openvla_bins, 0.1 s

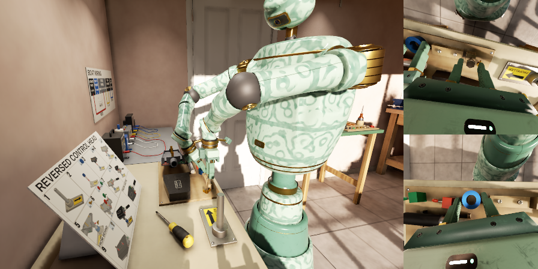R 2 165 971, 44 78 45, 45 25 -86, 48. L 35 163 827, 1 96 28, 21 27 -94, 34. Base. Camera 455, -1 -96 -28

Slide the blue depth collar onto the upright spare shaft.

129 129 128 128 128 128 110 128 129 128 128 128 128 78 128 128 128
